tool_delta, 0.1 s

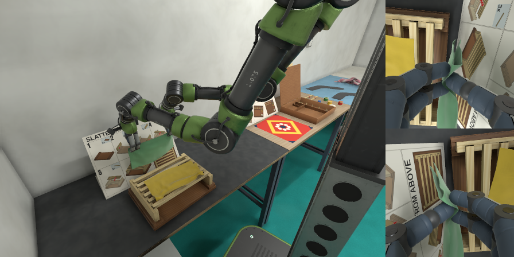R -123 499 816, 0 100 0, 64 0 -77, 0, tips 0 -4 142, 12 8 145, -12 7 145. L -269 499 694, 0 100 0, -64 0 77, 0, tips 0 4 142, 12 -8 145, -12 -6 145. Base. Camera 734, -1 51 86, 100 2 0

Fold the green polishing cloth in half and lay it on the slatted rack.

R500503505t500509496i500491496m500492497 L499497505t500493497i500508497m500508497 B500500500
